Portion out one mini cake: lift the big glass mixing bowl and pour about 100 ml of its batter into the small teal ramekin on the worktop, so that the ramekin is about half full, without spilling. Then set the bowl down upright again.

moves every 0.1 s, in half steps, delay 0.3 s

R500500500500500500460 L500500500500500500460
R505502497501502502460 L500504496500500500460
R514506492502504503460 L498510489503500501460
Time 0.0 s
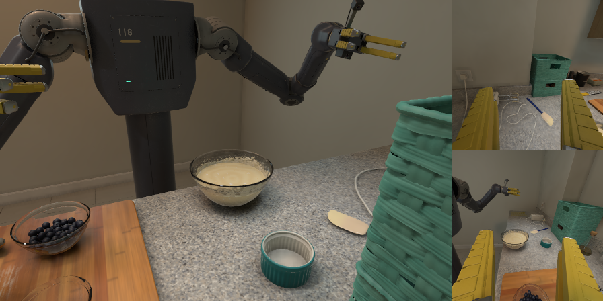C523 R423520360596507526526501403110e336586385 L592506429521507402404482478110e570559552

R531512481507508508460 L497524476507502503500
R551518472512514512460 L492536460511502503460
R566526465515520517460 L485550448515502505460
R577530465517524520471e531494470 L475558443517504506469
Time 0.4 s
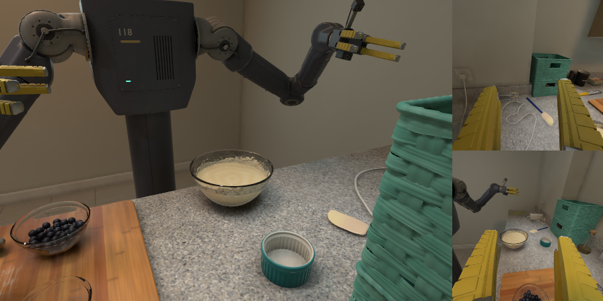C523 R425521358597508524524502403094e336586384 L592508428521508403404482478095e570559551

R580534470518526522500 L469562441519504508500
R582534477520528521500 L465562442519504508500
R576534482518528522500 L458560446520504507500
R574534491518526522500 L454558451520506507500
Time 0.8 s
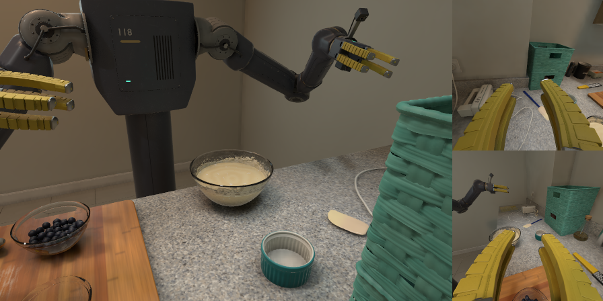C523 R439526352598518512510515402046e340584379 L588518417518519403404480478046e575554548

R571534497518526522500e553490464 L453558453521506508500e543450458
R568532504520528521500 L450556460523506507500e539454453
R564532510520528521500 L449554465523506507500
R561534517518526522500 L446552469524506509500
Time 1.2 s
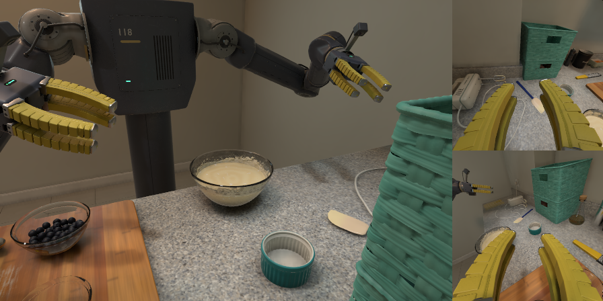C523 R455533349595532498489528405046e348582371 L580531406514533407405479478045e583547540

R500504500501500502500 L517482509493498497500e491504520
hold
hold
R501502497
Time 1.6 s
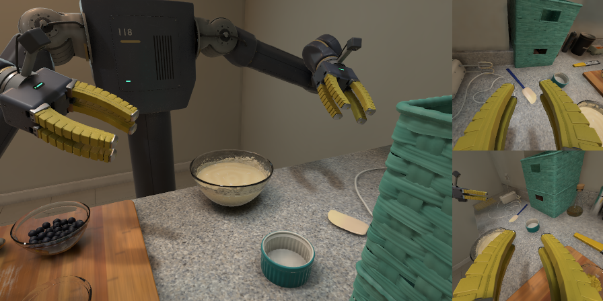C523 R460536349592538493479532408046e354581367 L570541399509547412405477478045e590542529

L499500498
Re487492498
Re463474489 L500500500
Re443454483
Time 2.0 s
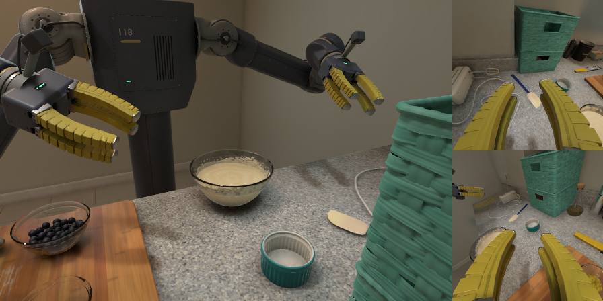C523 R461536349592539493479532408046e354581367 L575536402512540409405479478045e588542535

Re435444481
Re437440480
Re440438482
Re445436482
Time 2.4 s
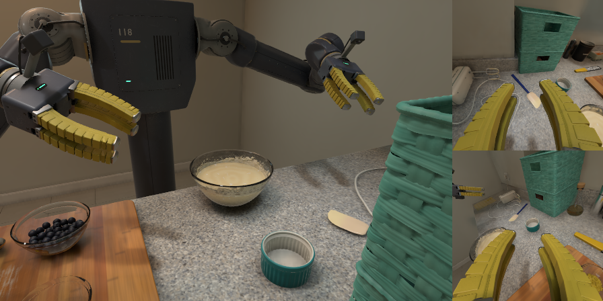C523 R461537349592539493479532408046e348576365 L575536403512540409405479478045e588542535

Re450434483
Re453432484
Re458432485
Re463432485
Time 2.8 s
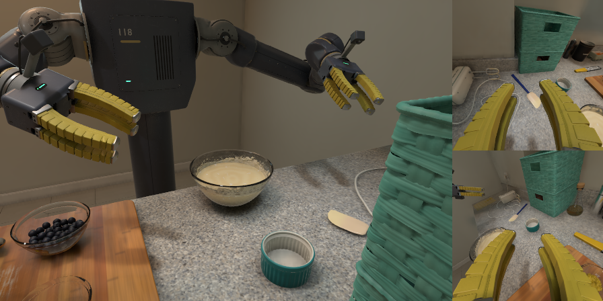C523 R461537349592539493479532408046e336563361 L575536403512540409405479478045e588542535

Re467434487
Re472434489
Re475436489
Re479438489
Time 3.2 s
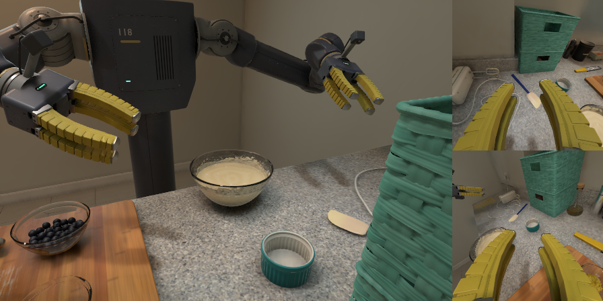C523 R461537349592539492479532408046e328549358 L575536403512540409405479478045e588542535

Re483440491
Re486444492
Re489446493
Re491448493
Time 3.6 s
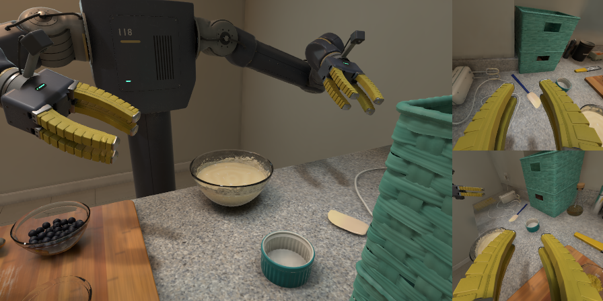C523 R461537349592539493479532408046e323536355 L575536403512540409405479478045e588542535

Re491448493
Re494450494
Re495452496
Re497454495
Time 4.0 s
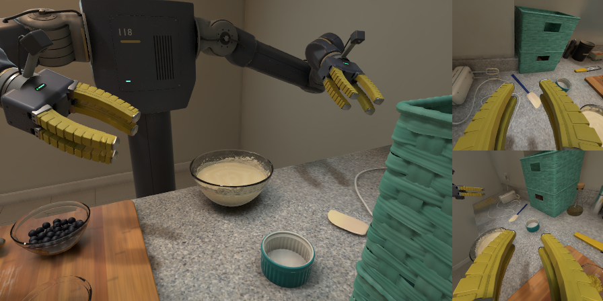C523 R461537349592539493479532408046e321525353 L575536403512540409405479478045e588542535

Re500456496
Re500456496
Re501456497
Re501462497
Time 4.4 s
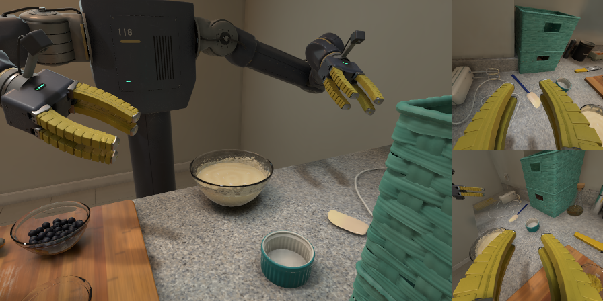C523 R461537349592539493479532408046e320515352 L575536403512540409405479478045e588542535

hold
hold
hold
R500500500
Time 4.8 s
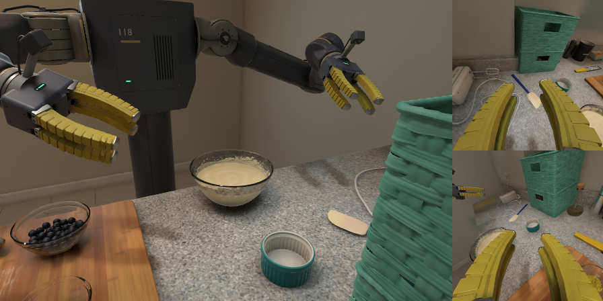C523 R461537349592539493479532408046e320507351 L575536403512540409405479478045e588542535

hold
R502502499 L499502498
R511504498504504502500 L499504494503500501500
R522508498506508506500 L497510488507502503500
R538516498509512511500 L492516479512502504500
R548520502513518513500 L485522474517504506500
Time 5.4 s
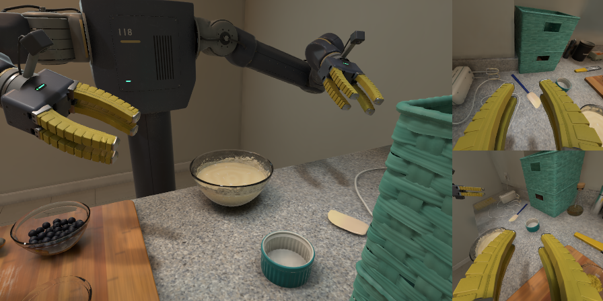C523 R461537349592539493479532408046e320506351 L575536402512540409405479478045e588542535

R556522508515522517500e588506452 L477526474521504508500
R555524518517524520500e598498450 L468528477522506510500
R550522528517524520500e603492454 L459526483522506510500
R543524537517524520500e605492461 L452526487524506509500
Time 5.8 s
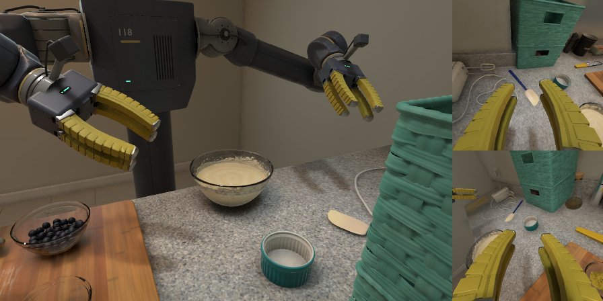C523 R470541349586549486465538414046e334509343 L572540397508551414405477477045e592540525

R536524544517524520500e608486466 L446526492526506508500
R530526550517524520500e609484472 L445526498524506509500
R524526556517524520500e608482477 L441526503524506509500
R515528561517524520500e609482484 L438528509525506511500
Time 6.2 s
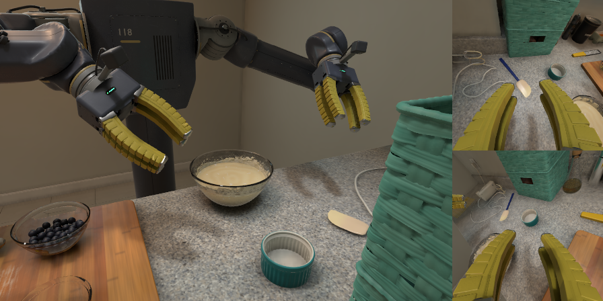C523 R479545355577561480448541425046e350508336 L564545395502563422406475477045e594541516

R509528562518524522500e606480490 L437530512527506510500
R502530566518524522500e602484495 L438532516527506510500
R496534568517522520500e599490499 L435534520527506510500
R490538569517522520500e593498503 L436538525527506510500
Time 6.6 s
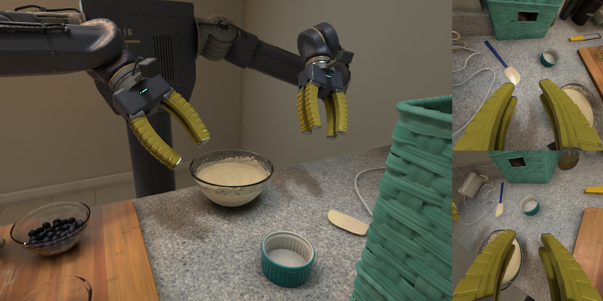C523 R483551367564573476431541441046e373505331 L552551395495575434407473476045e595542503

R482540567520524521500e586506507 L436538529527506510500
R478540560517522520500 L441538531524506509500
R476536549514518515500 L451534527521504508500
R480528537510514513500 L464526522516504507500
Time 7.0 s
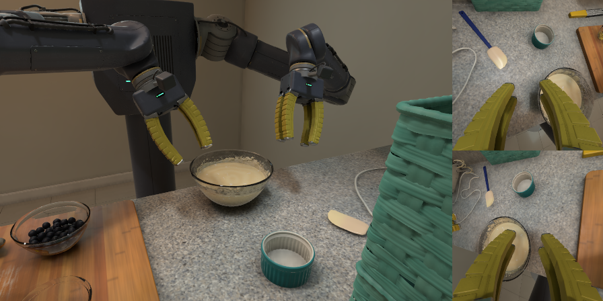C523 R482558381549584476417536458046e393503331 L539558400488586450407472475045e595543492

R486520523508508509500 L478516513510502505500
R494510513505504504500 L489510509507502503500
R496504505 L495504503
hold
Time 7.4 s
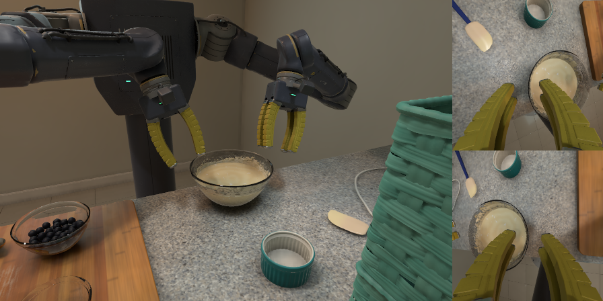C523 R478564390537591479409530472046e405506332 L530564405482591462408471474045e594546486

L500500500
hold
R503506501 L497504499
R505514504 L497514502
R509528507 L494528501
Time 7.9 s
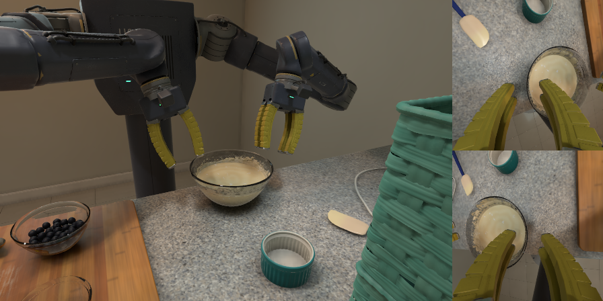C523 R477565391536591480408530474046e406508333 L529565406481591464408471474045e593546485

R513540506 L490540499
R515546505 L489546497
R514544503 L488544496
R512536500 L491536496
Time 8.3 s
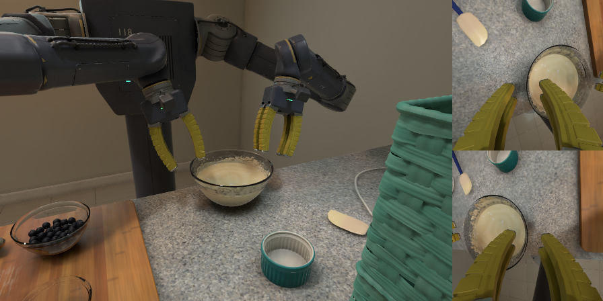C523 R478568392536591480408530474046e407510333 L528568406481591464408470474045e593548486

R507524500 L493526497
R504512500 L496514498
R503504501
hold
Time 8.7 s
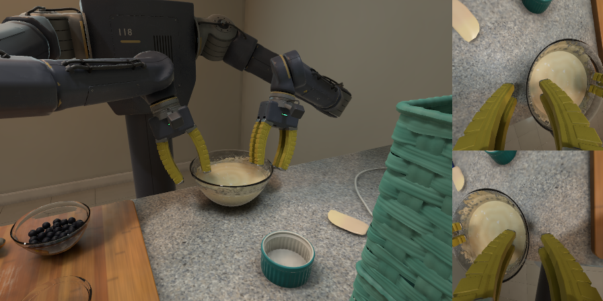C523 R481577392535591480408530474046e410517334 L526577405481591464408470474045e590553487

R500500500500500500460 L500500500500500500460
R500500500500500500460 L500500500500500500460
R500500500500500500460 L500500500500500500460
hold
R500500500500500500462
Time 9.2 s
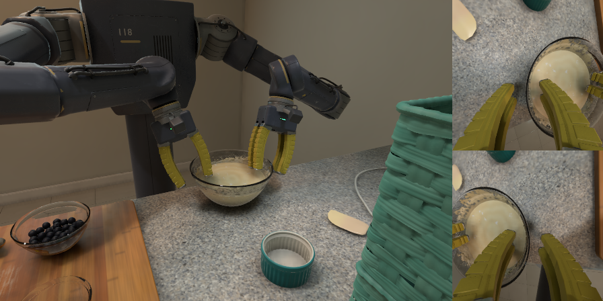C523 R481579392536591480408530474046e410518334 L525578405481591464408470474045e590554487

L500500500500500500460
hold
hold
hold
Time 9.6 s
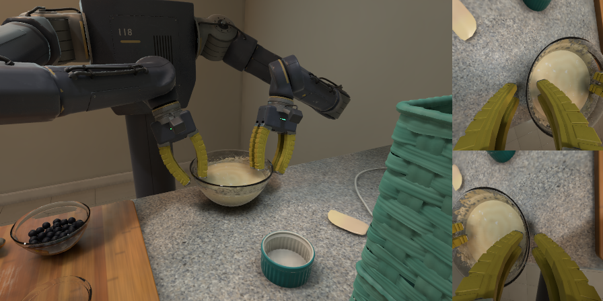C523 R481579392536591480408530474012e410518334 L525578405481591464408470474030e590554487

hold
hold
hold
R500496500 L500496500
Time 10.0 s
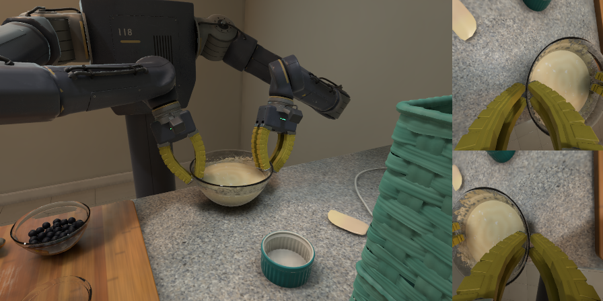C523 R481579392536591480408530474003e410518334 L525578405481591464408470474003e590554487

R500490500 L502490499
R501480497 L502480496
R503468493 L503466493
R508458486501500502500 L507456484500500500500
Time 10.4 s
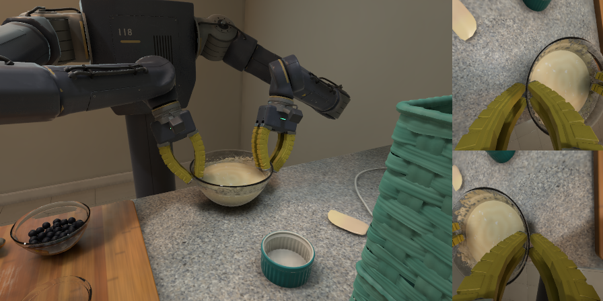C523 R481578392536591480408530474002e410518334 L525578405481591464408470474002e590554487

R512448477503500501500e484460493 L512448477503500501500
R518450464507500500500e469468491 L517450462507500503500
R521458453511498503500e460480491 L522458452511500503500
R525470445514500503500e460494491 L525470445514500503500
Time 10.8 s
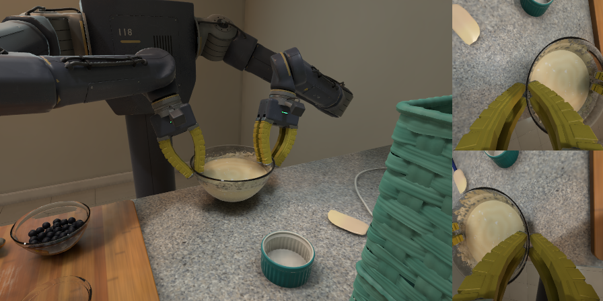C523 R482573391535592480408529474002e410514334 L526573404481591464408471474002e591551484

R527476444516500504500e464500494 L527476444516498504500
R527482444516500504500e470504497 L527482444516498504500
R526486442516500504500e477506497 L528486441516500504500
R526492442514500503500e486506499 L528490441515500505500
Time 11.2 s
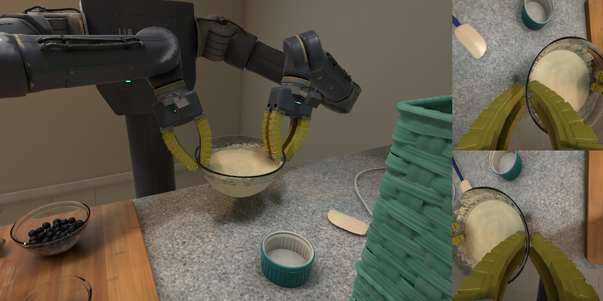C523 R486565382533594487407529476002e402510332 L530565394479593471409471472002e592545473

R528492441513500502500e493504500 L528492441514498503500
R527496444511500503500e497502499 L528494446511498503500
R525496448508500502500e503500501 L526496450508500502500
R519498458e504498500 L522498459
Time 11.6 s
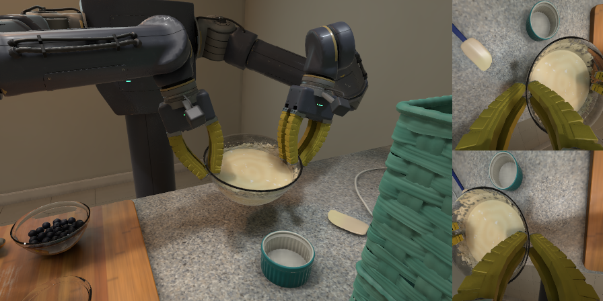C523 R492563370529596499406528479002e398512332 L536563383475595483410471468002e590540462

R514498468502500499500e503498501 L515498467502500499500
R508496479e503498501 L510498478
R506496487e503496501 L508496486
R501496495500500500500 L504496495500498500500
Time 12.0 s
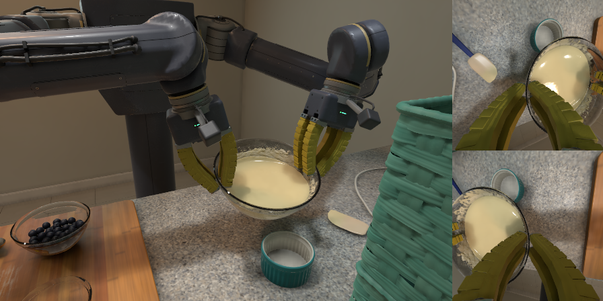C523 R497563359528596505406528481002e398512332 L541563372473596489410471466002e588536453

hold
hold
L500496500
hold
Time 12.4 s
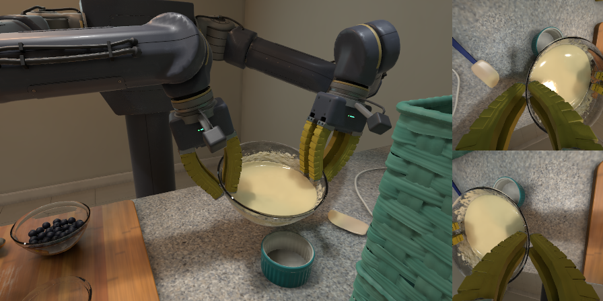C523 R499564356528596506406529481002e399512332 L543563369474596489410472466002e588535451

hold
hold
R500496500
hold
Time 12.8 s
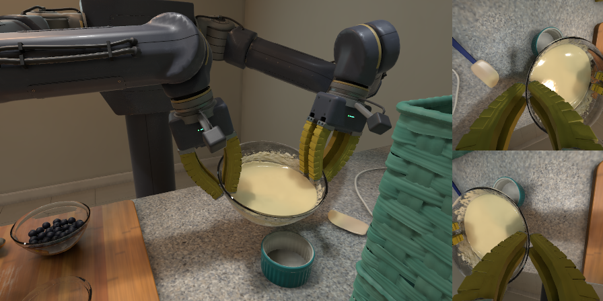C523 R499564356528596506406529481002e398512332 L543563369474596489410472466002e588535451

hold
hold
hold
R498496501501500502500 L500496500503500501500
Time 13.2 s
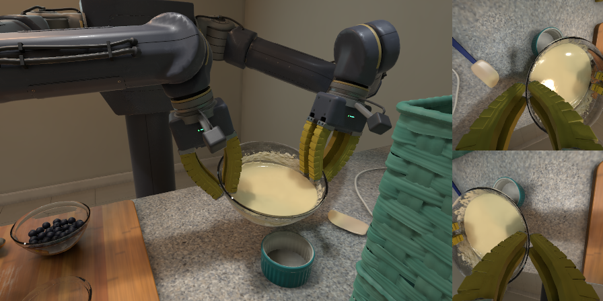C523 R499564356528596506406529481002e399512332 L543563369474596489410472466002e588535451

R497496499503500501500 L497496499505500501500
R497496499505500501500 L497496499508500502500
R497494499510500501500 L498494501509498504500
R498494501514500503500 L500494500511500503500
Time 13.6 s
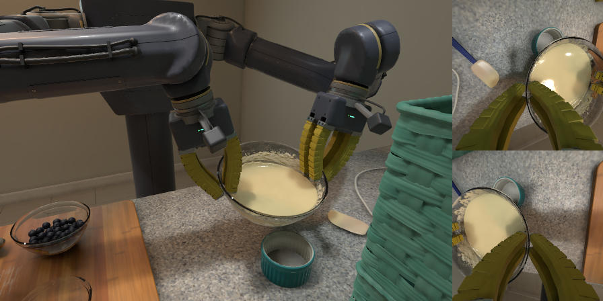C523 R499564356528596506406528482002e399512332 L543563369474596490410472466002e588535451

R500494500515500505500 L502494499514500503500
R499494498515500505500 L501494497516500504500
R501494497514500503500 L501494497515498505500
R501494497514500503500 L501492497514500503500
